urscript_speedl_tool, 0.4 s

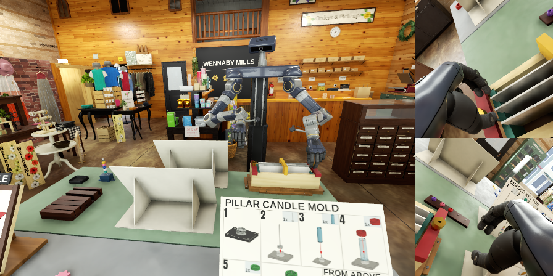R 185 387 1046, -7 94 -34, -22 -35 -91, 35, tips 14 22 124, 24 72 125, 6 72 125, -10 40 66, -21 39 60. L 531 455 925, 0 100 0, 13 0 99, 31, tips 15 -22 125, 24 -67 125, 6 -71 125, -10 -40 66, -21 -39 59. Base. Camera 1446, -1 30 95, 100 3 0

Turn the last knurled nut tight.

speedl(in_tool([0.002, 0.001, 0.001, 0.00, 0.00, 0.00]), a=5) # right
rq_move(162) # right
set_thumb([0.000, 0.000, 0.000]) # right
set_index([0.000, 0.000, 0.000]) # right
set_middle([0.000, 0.000, 0.000]) # right
set_ring([0.000, 0.000, 0.000]) # right
set_little([0.000, 0.000, 0.000]) # right
speedl(in_tool([-0.045, 0.044, 0.002, 0.00, 0.00, 0.00]), a=5) # left
rq_move(167) # left
set_thumb([-0.003, -0.002, 0.001]) # left
set_index([0.000, -0.003, 0.000]) # left
set_middle([-0.001, -0.001, 0.003]) # left
set_ring([0.000, 0.000, 0.000]) # left
set_little([0.000, 0.000, 0.000]) # left
set_base([0.000, 0.000, 0.000])
